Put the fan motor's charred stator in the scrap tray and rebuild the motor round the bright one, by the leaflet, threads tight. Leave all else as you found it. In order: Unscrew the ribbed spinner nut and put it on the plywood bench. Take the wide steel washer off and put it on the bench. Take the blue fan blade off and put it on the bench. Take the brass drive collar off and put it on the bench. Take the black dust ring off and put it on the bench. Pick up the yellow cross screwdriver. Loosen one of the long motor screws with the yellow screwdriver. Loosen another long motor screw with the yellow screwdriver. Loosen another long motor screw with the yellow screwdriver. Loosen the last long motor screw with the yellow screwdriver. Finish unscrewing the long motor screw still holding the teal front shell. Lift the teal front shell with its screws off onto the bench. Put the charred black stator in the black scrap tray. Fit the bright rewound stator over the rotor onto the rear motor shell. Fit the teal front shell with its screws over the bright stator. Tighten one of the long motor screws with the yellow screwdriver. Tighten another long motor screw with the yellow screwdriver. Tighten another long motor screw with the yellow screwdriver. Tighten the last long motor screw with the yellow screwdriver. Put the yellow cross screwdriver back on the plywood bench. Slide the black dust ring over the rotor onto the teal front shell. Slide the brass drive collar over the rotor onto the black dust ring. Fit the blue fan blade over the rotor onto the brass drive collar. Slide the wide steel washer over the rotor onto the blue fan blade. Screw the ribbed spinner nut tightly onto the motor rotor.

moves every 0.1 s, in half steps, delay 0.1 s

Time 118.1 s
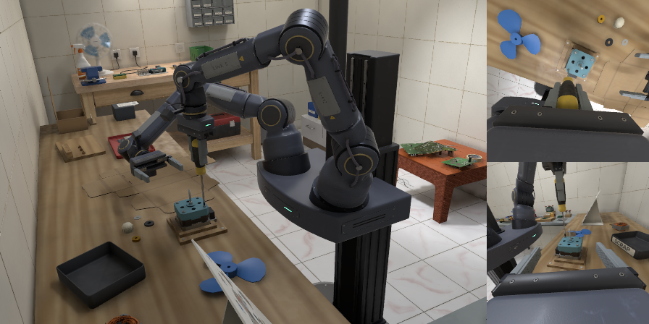C522 R432626541565507425424500435110e448578622 L464605509500600500418500558029e531521477

L506502500500376500500
L506502500500378500500
L505502503500376500500
L505502503500376500500
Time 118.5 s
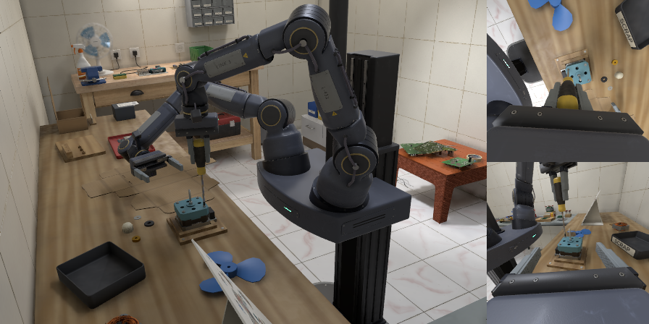C522 R432626541565507425424500435110e448578622 L464605509500600500404500472029e534519482

L503502503500386500500
L502502501500428500500
L502502499500474500500
hold
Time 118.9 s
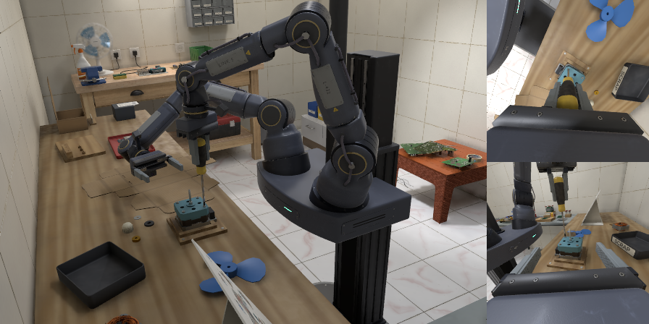C522 R432626541565507425424500435110e448578622 L465604510500600500440500420029e534518487

hold
L504490499
L504480499500506500500
L503482497500548500500
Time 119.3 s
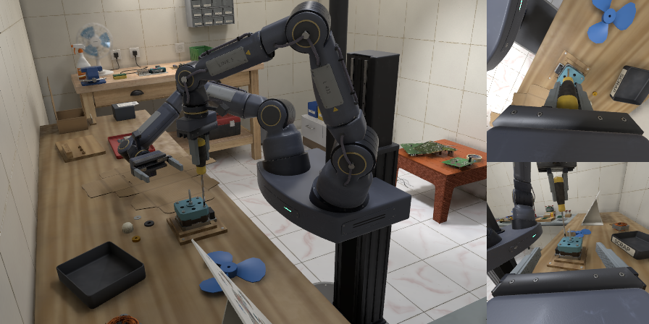C522 R432626541565507425424500435110e448578622 L465604510500600500441500419029e535518486

L501494498500594500500
L501498496500618500500e490510468
L501498496500622500500
L501498496500618500500
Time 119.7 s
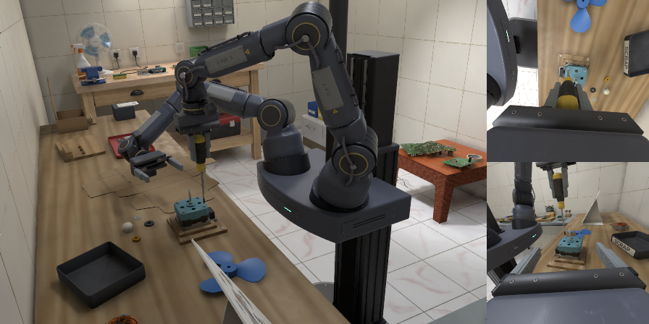C522 R432626541565507425424500435110e448578622 L464602509500600500403500476029e534520481

L499500498500620500500
L498500499502620499500
L498500499502622499500
L499498498501622502500
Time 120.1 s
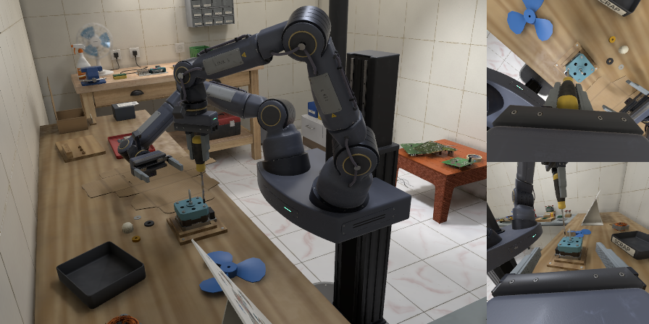C522 R432626541565507425424500435110e448578622 L464602509500600500413500550029e532521477

L500498500501620502500
L501500502500622500500e482516472
L501500502500618500500
L501500502500620500500
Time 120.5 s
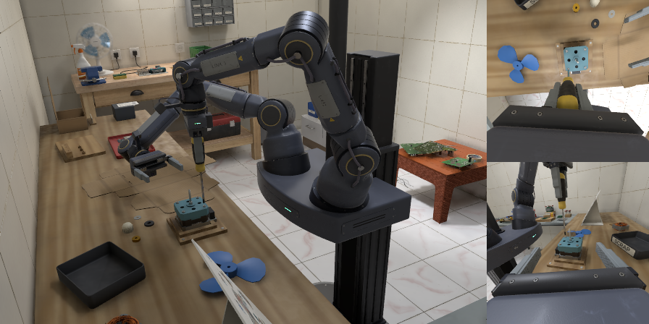C522 R432626541565507425424500435110e448578622 L463602509500600500497500600029e529525470

L501498502500624500500
L503498503500620500500
L505498503500622500500
L505500503501622502500e483524473
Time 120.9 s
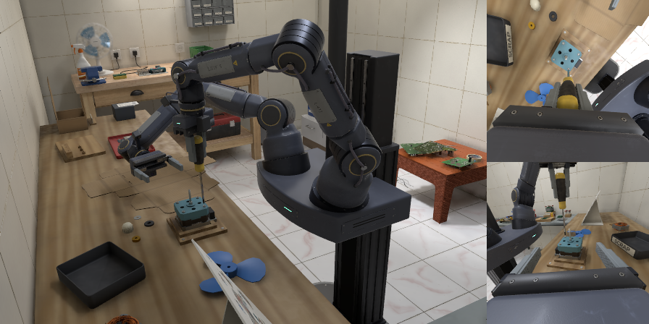C522 R432626541565507425424500435110e448578622 L463602510500600500568500573029e526527467

L505500503501622502500
L506500500500620500500
L506500500500622500500
L506498500500620500500
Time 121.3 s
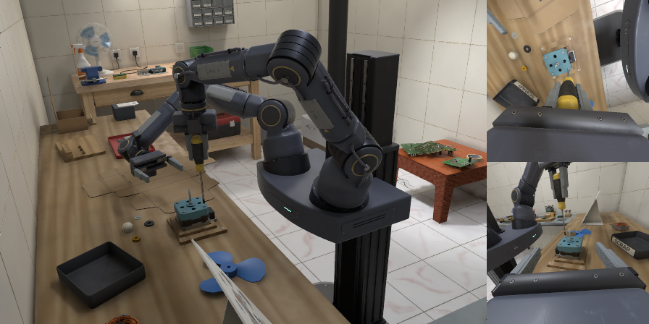C522 R432626541565507425424500435110e448578622 L463603510500600500598500481029e523533460

L506498500500620500500e481528474
L506500498500620500500
L505500497500620500500
L505500497501620502500
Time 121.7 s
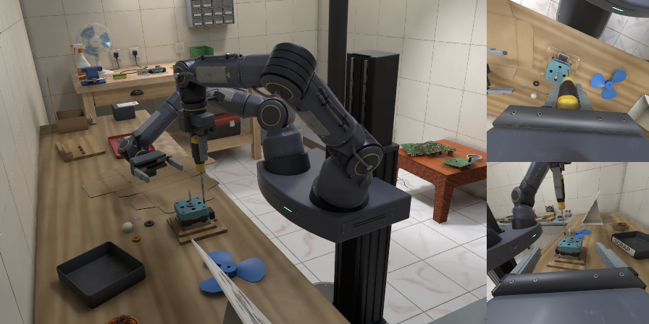C522 R432626541565507425424500435110e448578622 L464603510500600500546500411029e519539455

L505498497501620502500e483536475
L505500497500620500500
L505500497500612500500
L503508497500572500500
